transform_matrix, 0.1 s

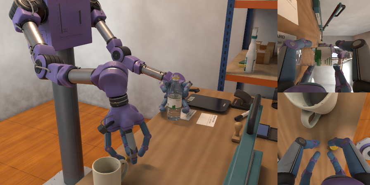R 763 -499 37, 22 0 -98, -68 71 -15, 43, tips 0 -32 179, 31 0 178, 0 31 179, -31 0 178. L 765 -92 89, 32 -95 -1, 67 22 71, 113, tips 0 66 179, 66 0 179, 0 -66 179, -66 0 179. Camera 1124 -1132 530, -44 83 -35, 88 47 0
right matrix: -0.695 -0.685 0.220 0.763 -0.702 0.712 0.001 -0.499 -0.157 -0.153 -0.976 0.037; gripper: 0.043; thumb: 0.000 -0.032 0.179; index: 0.031 0.000 0.178; middle: 0.000 0.031 0.179; ring: -0.031 0.000 0.178
left matrix: 0.668 0.671 0.321 0.765 0.236 0.218 -0.947 -0.092 -0.706 0.709 -0.013 0.089; gripper: 0.113; thumb: 0.000 0.066 0.179; index: 0.066 0.000 0.179; middle: 0.000 -0.066 0.179; ring: -0.066 0.000 0.179

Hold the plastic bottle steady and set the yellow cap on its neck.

right matrix: -0.707 -0.697 0.119 0.750 -0.702 0.712 0.001 -0.498 -0.086 -0.083 -0.993 0.048; index: 0.032 0.000 0.179; middle: 0.000 0.032 0.179; ring: -0.032 0.000 0.179
left matrix: 0.668 0.671 0.321 0.765 0.236 0.218 -0.947 -0.092 -0.705 0.709 -0.013 0.089; thumb: 0.000 0.067 0.179
